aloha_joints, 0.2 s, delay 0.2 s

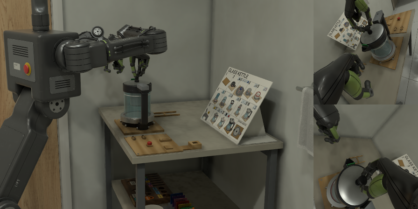R joints 96 13 -91 89 63 -75 70, 540 49 249, -1 2 -100, 98 20 -1, 20, tips 13 28 124, 24 65 125, 6 62 124, -10 42 56, -22 42 51. L joints 63 41 -39 76 87 -89 -44, 555 249 220, -1 2 -100, -37 93 2, 20, tips 17 -23 106, 17 -72 107, 6 -44 74, -10 -40 66, -21 -39 60. Torso joints 452. Base. Camera -841 -1546 623, 67 71 -24, 73 -69 0
[1.107, 0.722, -0.683, 1.321, 1.516, -1.553, -0.763, 0.21, 0.017, -0.023, 0.106, 0.017, -0.072, 0.107, 0.006, -0.044, 0.074, -0.010, -0.040, 0.066, -0.021, -0.039, 0.060, 1.682, 0.223, -1.583, 1.557, 1.093, -1.313, 1.217, 0.21, 0.013, 0.028, 0.124, 0.024, 0.065, 0.125, 0.006, 0.062, 0.124, -0.010, 0.042, 0.056, -0.022, 0.042, 0.051, 0.452, 0.000, 0.000, 0.000]

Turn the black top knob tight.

[1.107, 0.719, -0.685, 1.314, 1.514, -1.551, -0.767, 0.21, 0.017, -0.022, 0.106, 0.017, -0.072, 0.108, 0.006, -0.044, 0.074, -0.010, -0.040, 0.066, -0.021, -0.039, 0.060, 1.701, -0.045, -1.635, 1.278, 1.114, -1.745, 1.870, 0.06, 0.021, 0.057, 0.113, 0.021, 0.049, 0.120, 0.006, 0.053, 0.120, -0.010, 0.043, 0.056, -0.021, 0.042, 0.051, 0.454, 0.000, 0.000, 0.000]
